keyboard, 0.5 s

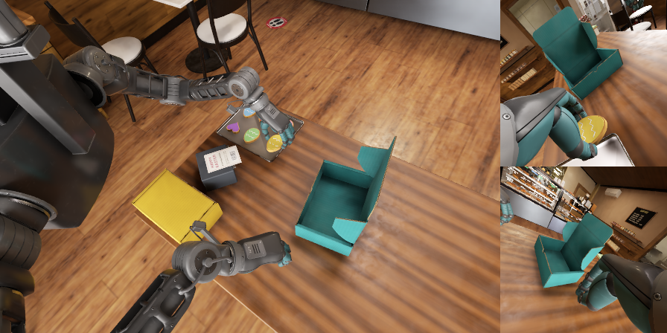R -37 678 213, 20 98 8, 93 -22 28, 0, tips 14 42 123, 22 51 126, 4 50 125, -12 51 122. L -16 753 610, 2 100 -1, -82 2 58, 50, tips 16 -11 124, 21 -76 125, 4 -76 126, -12 -70 122. Base. Camera 839, -12 82 56, 99 14 0

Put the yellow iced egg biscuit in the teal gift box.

L> d48 r18 s93 q2 x15
